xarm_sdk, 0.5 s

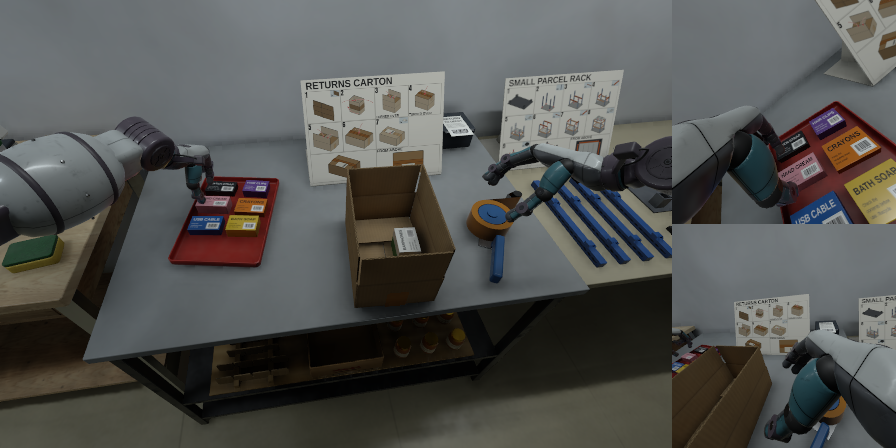R 627 -420 282, 5 64 -77, 100 -7 1, 91, tips 21 2 154, 30 114 155, 6 113 154. L 887 254 144, 1 0 -100, -98 17 0, 33, tips 21 -20 153, 22 -94 155, 9 -54 93. Base. Head -8 49. Camera 175 -10 755, 66 -9 -75, -13 -99 0
right.set_servo_cartesian([627.1, -420.1, 281.8, 179.1, -39.8, 86.8])
right.set_gripper_position(649)
right.move_thumb(21.0, 2.1, 153.7)
right.move_index(29.9, 113.6, 154.6)
right.move_middle(6.2, 113.2, 154.5)
left.set_servo_cartesian([886.9, 253.6, 144.5, -179.7, 0.3, -100.0])
left.set_gripper_position(238)
left.move_thumb(21.3, -20.2, 153.1)
left.move_index(21.6, -93.8, 154.6)
left.move_middle(8.7, -54.1, 92.5)
base.move(0.0, 0.0, 0.0)
head.move(-7.5, 48.5)

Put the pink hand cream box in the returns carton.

right.set_servo_cartesian([627.1, -420.0, 281.7, 179.1, -39.8, 86.8])
right.set_gripper_position(646)
right.move_thumb(20.9, 2.2, 153.7)
right.move_middle(6.1, 113.2, 154.6)
left.set_servo_cartesian([886.6, 247.3, 108.4, -179.7, 0.3, -100.0])
left.set_gripper_position(234)
left.move_thumb(21.3, -21.1, 153.0)
left.move_index(21.7, -94.0, 154.5)
left.move_middle(8.7, -54.9, 92.7)
base.move(-0.1, 0.0, 0.0)
